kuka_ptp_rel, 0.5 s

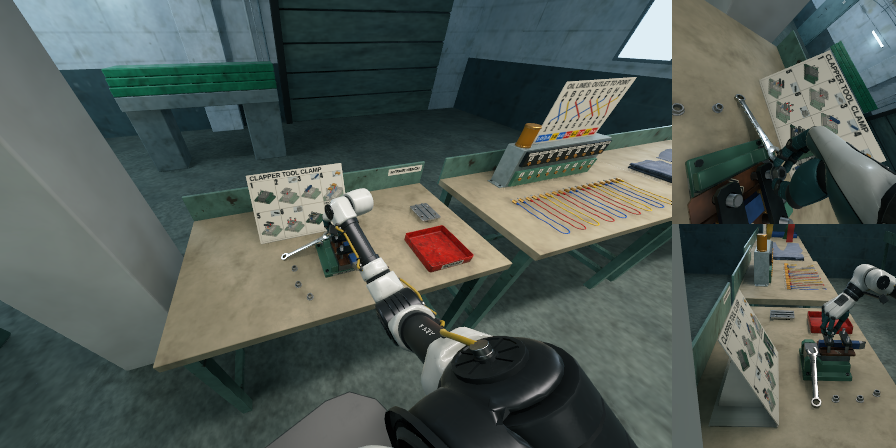R joints 30 21 85 23 -77 -27, 586 -379 1006, 8 -23 -97, 94 35 0, 13, tips 14 31 124, 25 59 126, 6 60 125, -10 41 58, -21 39 53. Torso joints 456. Base. Camera 64 -50 1568, 65 -41 -65, -53 -85 0

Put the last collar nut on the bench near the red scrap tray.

PTP_REL {A1 -1.44, A2 11.40, A3 1.66, A4 10.23, A5 -0.31, A6 1.63}
GRIP(0.5)
SET_ring({ring_x -0.6, ring_y 2.4, ring_z -1.8})
SET_little({little_x -0.9, little_y 2.1, little_z -2.0})
